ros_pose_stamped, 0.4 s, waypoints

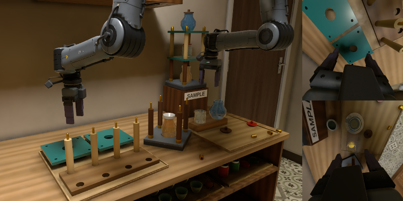R 300 -300 1047, 0 0 -100, -95 -31 0, 72. L 361 362 970, -1 0 -100, -78 62 1, 84. Base. Camera -561 603 1292, 81 -52 -27, -54 -84 1
right_pose: {position: {x: 0.3000, y: -0.2998, z: 1.0469}, orientation: {x: -0.810, y: 0.587, z: 0.001, w: 0.001}}
right_gripper: {position: 0.0718}
left_pose: {position: {x: 0.3613, y: 0.3625, z: 0.9702}, orientation: {x: 0.434, y: -0.901, z: -0.003, w: 0.003}}
left_gripper: {position: 0.0841}
base: {forward: 0.0000, left: 0.0000, turn_left: 0.000}

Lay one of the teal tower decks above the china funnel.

right_pose: {position: {x: 0.3003, y: -0.3003, z: 1.0474}, orientation: {x: -0.809, y: 0.588, z: 0.001, w: 0.001}}
left_pose: {position: {x: 0.3280, y: 0.3924, z: 0.8916}, orientation: {x: 0.713, y: -0.702, z: 0.001, w: 0.000}}
left_gripper: {position: 0.0849}
base: {forward: 0.0000, left: -0.0002, turn_left: 0.000}
